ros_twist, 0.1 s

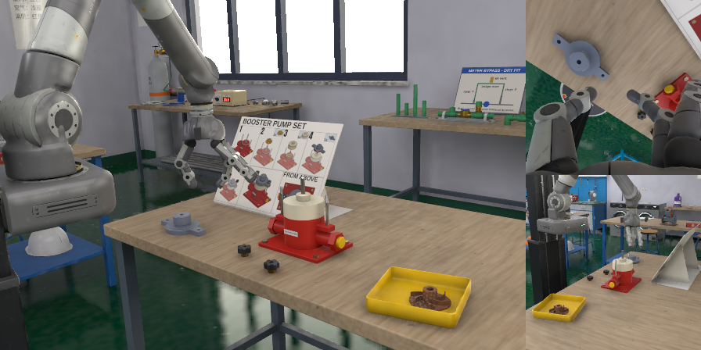R 489 165 149, 0 0 -100, 74 -67 0, 52, tips 0 -41 176, 30 120 161, 0 34 177, -30 123 159. Base. Camera -169 -1080 484, 54 81 -23, 82 -57 -5

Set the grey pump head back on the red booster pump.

twist: {linear: {x: -0.093, y: 0.183, z: -0.092}, angular: {x: 0.01, y: 0.03, z: 1.35}}
gripper: {position: 0.058}
thumb: {thumb_x: 0.000, thumb_y: 0.000, thumb_z: 0.000}
index: {index_x: 0.000, index_y: 0.000, index_z: 0.000}
middle: {middle_x: 0.000, middle_y: 0.000, middle_z: 0.000}
ring: {ring_x: 0.000, ring_y: 0.000, ring_z: 0.000}
cmd_vel: {linear: {x: 0.000, y: 0.000}, angular: {z: 0.00}}
